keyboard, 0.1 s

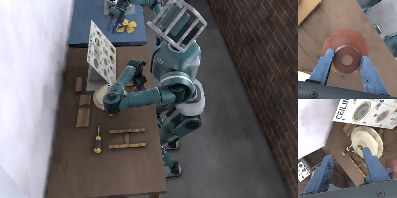R -194 982 1348, -40 71 -58, 41 71 58, 50. L -21 1240 1146, 14 98 16, 71 1 -70, 43. Base. Camera 1371, 2 76 64, 100 -3 0

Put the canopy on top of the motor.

L> a12 r19 s4 x10
